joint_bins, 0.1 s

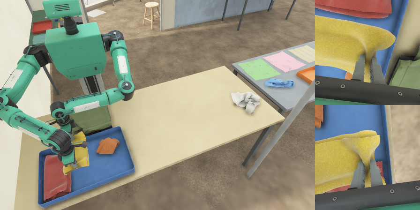R joints 83 25 -90 70 83 -83 -45, 727 -151 959, 5 1 -100, 100 2 5, 11. L joints 72 -3 -80 82 65 -96 -8, 546 -156 960, 10 0 -100, -100 -2 -10, 12. Torso joints 688. Base. Camera 1323 102 1870, -66 23 -72, 35 94 -2

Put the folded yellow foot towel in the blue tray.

128 128 128 128 128 128 128 14 128 128 128 128 128 128 128 15 128 128 126 128
